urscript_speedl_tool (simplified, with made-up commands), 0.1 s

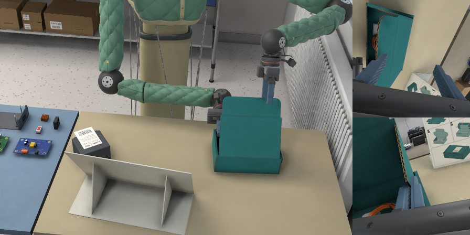R 224 1183 1368, -10 8 -99, -99 7 10, 2. L 378 990 1351, -1 91 -41, -2 -41 -91, 87. Base. Camera 2147, 3 63 78, 100 -4 0

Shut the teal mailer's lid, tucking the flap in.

right: speedl(in_tool([0.000, 0.004, 0.003, 0.00, 0.00, 0.00]), a=5)
right: rq_move(255)
left: speedl(in_tool([-0.027, 0.003, 0.026, 0.00, 0.00, 0.00]), a=5)
left: rq_move(54)
set_base([0.000, 0.000, 0.00])
